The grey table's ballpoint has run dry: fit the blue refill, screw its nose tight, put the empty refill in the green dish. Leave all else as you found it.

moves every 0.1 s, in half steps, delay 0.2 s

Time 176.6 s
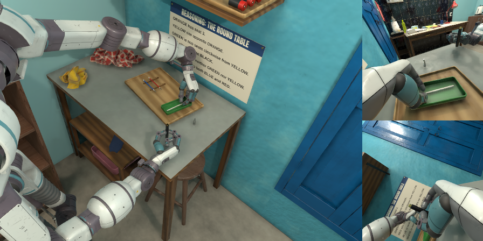C546 R509750474493475597600498506000t524542634i527568636m508556579e415747335 L530770544472593476434500576000t522455652i525431653m509446589e440671539

L500474500m500500503
L500458500m500500502
L500446500
L500440500
L499450498
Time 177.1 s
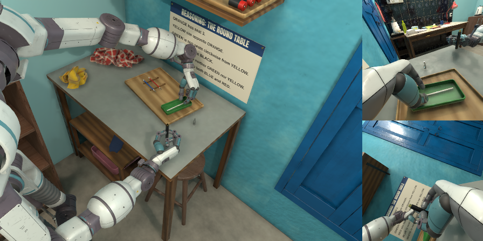C546 R509750474493475597600498506000t524542634i527568636m508556579e416747335 L530765544472593476434499576005t521461654i524424655m509446592e437668543

L499472498
L500492500
hold
L500500500
Li500499500
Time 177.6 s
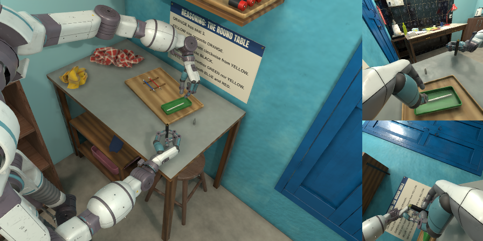C546 R509750473493475597600498506000t524542634i527568636m508556579e415747335 L530755544472593476434499576005t521461654i524424655m509446593e433662547

Lt500508501i499489502
Lt500522503i498474503
Lt500539501i498460500
Lt501541498i499460496
Lt501529497i500473495
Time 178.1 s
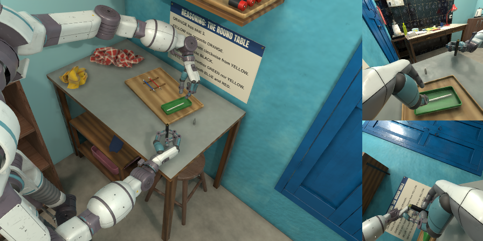C546 R509750474493475597600498506000t524542634i527568636m508556579e415747335 L529755544472593476434500576019t521468655i523412657m509446593e433662547

Lt501515497
Lt500508498i500496499
hold
Li500499500
hold
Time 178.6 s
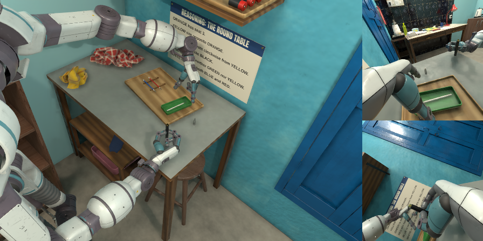C546 R509750474493475597600498506000t524542634i527568636m508556579e415747335 L530755544472593476434500576082t522511653i522371653m509446593e433662547

L493498504503506497500t500496501i500503501e496488507
L482494510510516493500t500492501i500506501e484476517
L467490516519528486500t500489501i500508501
L454486520524538482500t499489500i499509500
L443486525525544478500t499489500i499507499
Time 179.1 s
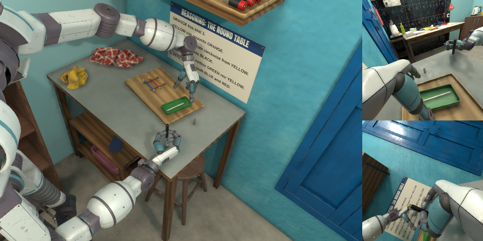C546 R509750474493475597600498506000t524542634i527568636m508556579e415747335 L528755545473594481438498579078t522509653i522375654m509446593e432660549

L441486528524548476500t500489500i500505498
L440490530522552477500t500490500i500506499e433466534
L440494530518554478500t500490496i500507500e440472530
L441498532516556483500t501489488i500510496e444480523
L441506532515558487500t502490484i501511490e457488517
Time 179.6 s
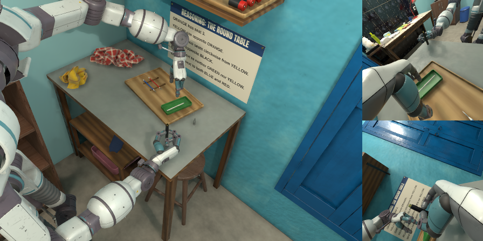C546 R509750474493475597600497506000t524542634i527568636m508556579e416747335 L515752553491599510473488596054t522492653i521389654m509446593e415651559

L445508531512558490500t502493485i502510485e466490512
Rt502511496 L446514530511558495500t502494490i503509485e475492507
L446518530512558499500t501492495i503509490e485496506
L448520530513556502500t500490498i502509496
L450524529513554502500t499490499i501510499
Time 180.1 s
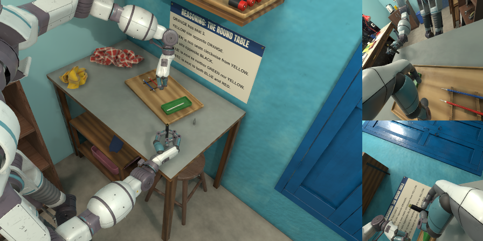C546 R509750473493475597600498506000t524542634i527568636m508556579e416747335 L500753561513597521522477595031t524477635i524406639m509446593e403647564

L454522528513552502500t500494500i501510500
L460518526511546501500i500505500
L466516520509538502500t501496500i501505500
L475512514506526500500t500505500i500501500
L484508509506518500500t500502499i501504499m500500498
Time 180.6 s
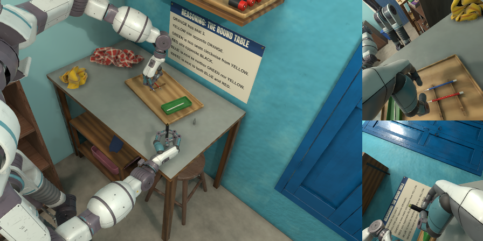C546 R509750474493475597600498506000t524543634i527568636m508556579e416747335 L488758569524595522564467570012t524466633i526420635m509446593e398646565

L492504507504512501500t500501500i500502500m500499500
L496502501t500497500
Lt500496500m500500501
L500500500t500495500
Lt499500500
